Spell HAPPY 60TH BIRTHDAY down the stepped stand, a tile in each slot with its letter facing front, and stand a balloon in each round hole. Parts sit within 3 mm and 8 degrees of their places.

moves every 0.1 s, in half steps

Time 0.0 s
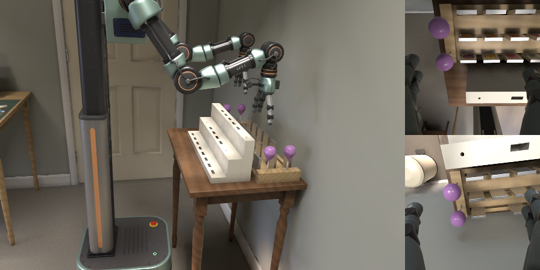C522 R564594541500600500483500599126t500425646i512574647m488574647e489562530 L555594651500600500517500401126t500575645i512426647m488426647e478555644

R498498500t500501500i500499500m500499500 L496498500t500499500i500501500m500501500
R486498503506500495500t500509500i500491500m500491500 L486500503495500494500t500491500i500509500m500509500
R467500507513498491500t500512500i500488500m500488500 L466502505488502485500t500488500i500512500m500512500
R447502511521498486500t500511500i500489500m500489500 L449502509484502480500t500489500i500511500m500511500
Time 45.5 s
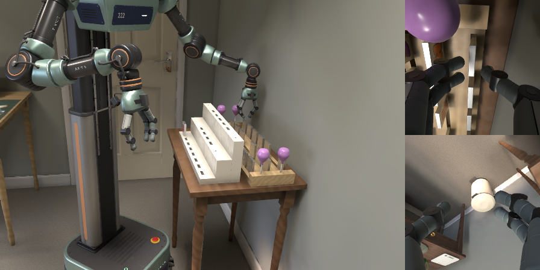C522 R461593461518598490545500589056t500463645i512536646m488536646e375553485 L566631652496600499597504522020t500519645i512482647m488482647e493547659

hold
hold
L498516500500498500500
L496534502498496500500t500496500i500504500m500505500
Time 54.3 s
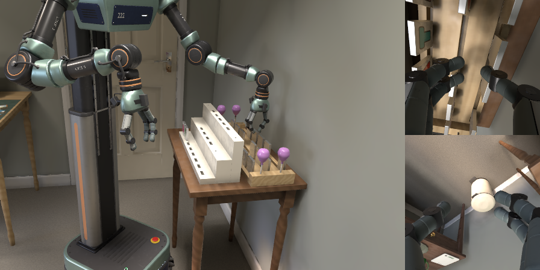C522 R461594461518598490545500589056t500463645i512536646m488536646e375553485 L569628593496600499593504536020t500519646i512482647m488482647e499550620

hold
hold
B501499498
B508491492
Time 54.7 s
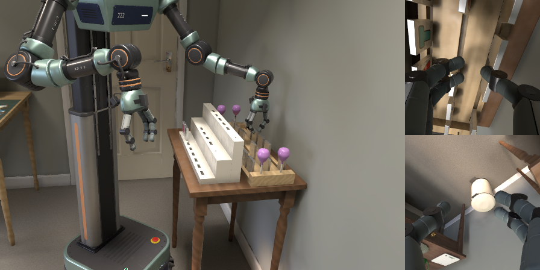C522 R461593460518598490546500589056t500463645i512536646m488536646e375553485 L569628592496600499593504536020t500519646i512482647m488482647e499550619

B517479482
B526467473
B531461468
B533460466
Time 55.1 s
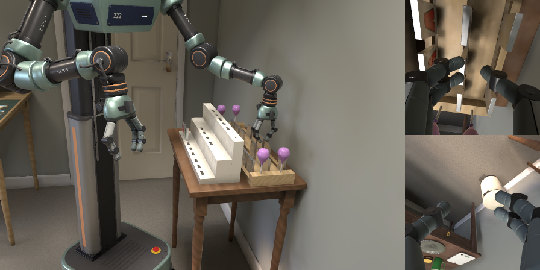C522 R454593438517598489553500585056t500463645i512536646m488536646e371553472 L573628560496600499596504528020t500519646i512482647m488482647e504550597

B529465470
B521475478
L496496521 B511487489
hold
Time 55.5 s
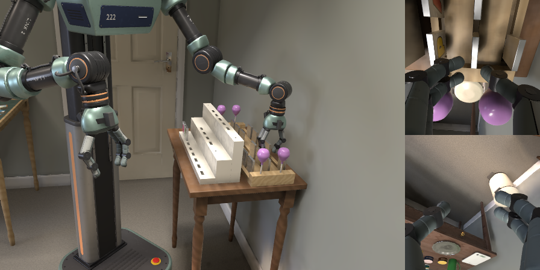C522 R448594422517598489558500582056t500463645i512536646m488536646e366553460 L574628538497600501597503523020t500519646i512482647m488482647e507550576

hold
hold
hold
hold
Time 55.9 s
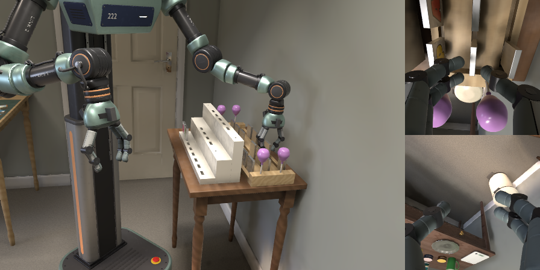C522 R448593426517598487558501582056t500463645i512536646m488536646e366553461 L574628541496600499597504523020t500519646i512482647m488482647e508550577

hold
hold
hold
hold
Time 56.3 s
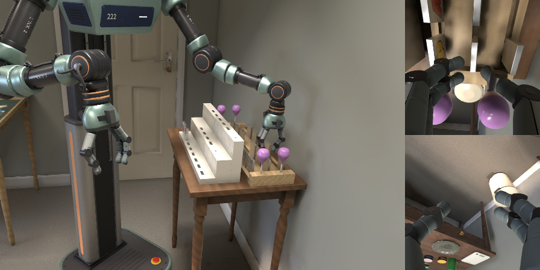C522 R448593424517598488558500582056t500463645i512536646m488536646e366553460 L574628540497600500597503523020t500519646i512482647m488482647e508550576

L499514506
L499532506
L498536504498498500500
L498534504t500495500i500505500m500505500
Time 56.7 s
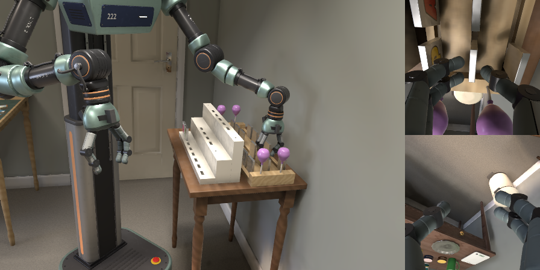C522 R449594424517598488558500582056t500463645i512536646m488536646e367553461 L574635541496600499597504524020t500519646i512482647m488482647e509549575

L498528504t500494500i500506500m500506500
L498522502t500494500i500506500m500506500
L498510502t500494500i500506500m500506500
Lt500494500i500506500m500506500
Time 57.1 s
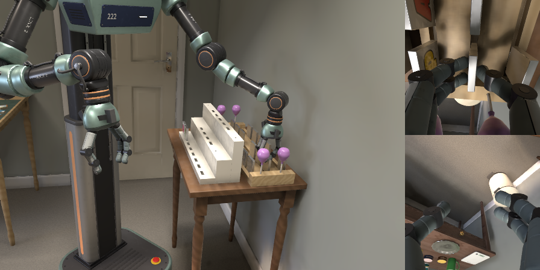C522 R449593424517598488558500582056t500463645i512536646m488536646e366553461 L574639541496600499597504524008t500513646i512488647m488488647e511547573

Lt500498499i500502499m500502499
Lt500495497i500504497m500504497
Lt500491495i500507496m500507496
L500494502t500488494i500509496m500509496
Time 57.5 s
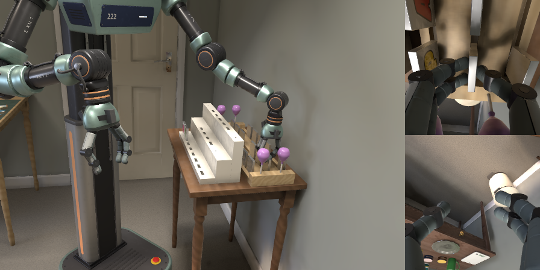C522 R449594424517598488558500582056t500463645i512536646m488536646e367553461 L574639541496600499597504524005t500512645i512489646m488489646e511547574

L500476502t500489495
L498454502500496500500
L496428502500474500500
L494406505500450500500
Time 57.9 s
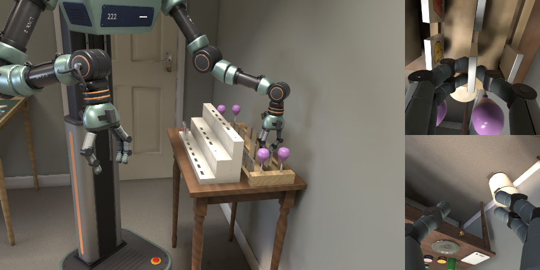C522 R449594424517598488558500582056t500463645i512536646m488536646e366553461 L574630541497600499595504532005t500511645i512489646m488489646e508550578

L487398511500436500500
L476400521500430500500
L457412536500428502500
L443428552500428502500
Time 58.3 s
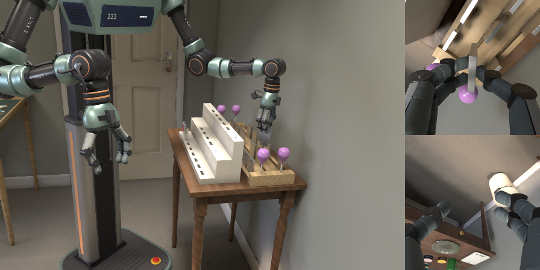C522 R449594424517598488558500582056t500463645i512536646m488536646e366553461 L568607547499600497563503577005t500511645i512489646m488489646e502555588

L434444561500428502500
L426450568500428502500
L424456568498428502500
L424458568498428502500
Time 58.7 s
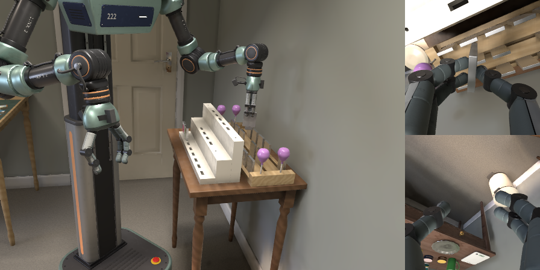C522 R448593424517598488558500582056t500463645i512536646m488536646e367553461 L552597560501600496515504599005t500511645i512489646m488489646e493557610

L422464562500428502500
L413470557500428502500
L407484550498428502500
L400496542498428502500
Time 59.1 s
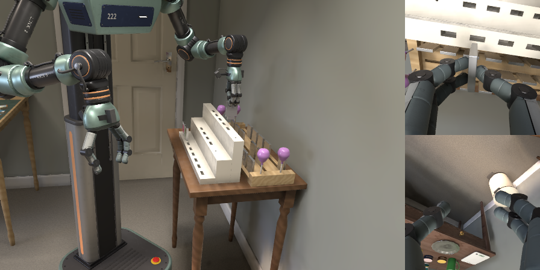C522 R449593424517598488558500582056t500463645i512536646m488536646e367553461 L533592572503600497463504593005t500511645i512489646m488489646e487547636

L399508536498428502500
L399520532498428502500
L406538526500428502500
L412554521500428502500
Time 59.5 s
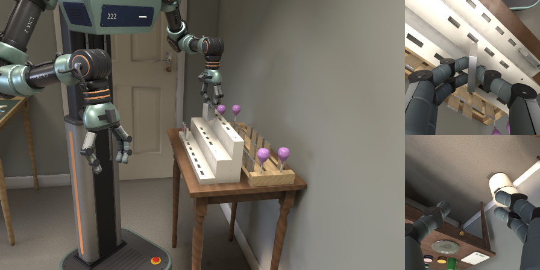C522 R449593425517598488558500582056t500463645i512536646m488536646e367554461 L513598578503600498420504560005t500511645i512489646m488489646e475540649

L418560526500430502500
L422558542500430500500
L430550559500430500500
L441542572500432500500
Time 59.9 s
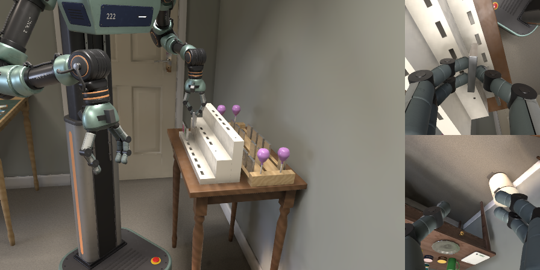C522 R448593424517598488558500582056t500463645i512536646m488536646e367554461 L497610588504600500401504512005t500511645i512489646m488489646e454536653

L461552568500434500500
L477566555498442500500
L490570535500464500500
L496566521
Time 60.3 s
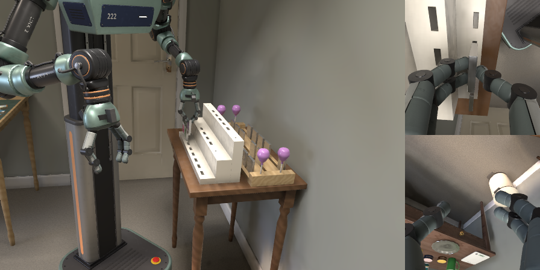C522 R449593425517598488558500582056t500463645i512536646m488536646e367554461 L492624599504600501403504478005t500511645i512489646m488489646e449530657

L499550508500498500500
L499534506
L500516504
hold
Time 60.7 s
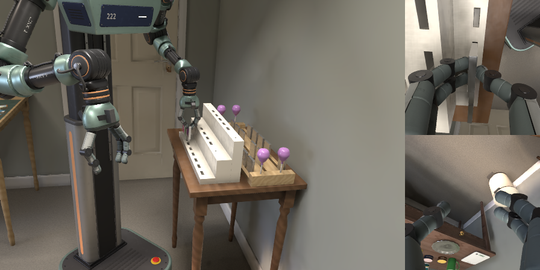C522 R448593424517598488558500582056t500463645i512536646m488536646e367554461 L492631600504600501403504477005t500511645i512489646m488489646e445534653

hold
hold
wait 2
L499502494502500498500
L499508488
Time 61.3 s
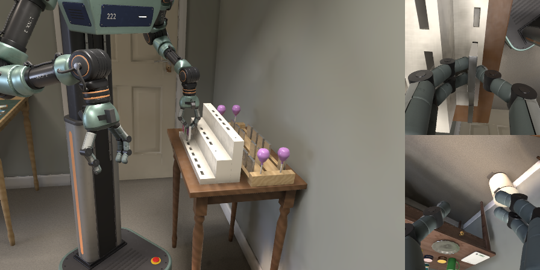C522 R448593424517598488558500582056t500463645i512536646m488536646e367554461 L492631600504600501403504478005t500511645i512489646m488489646e444535652

L497510490502498498500
L500510496
L500510500
L500510500
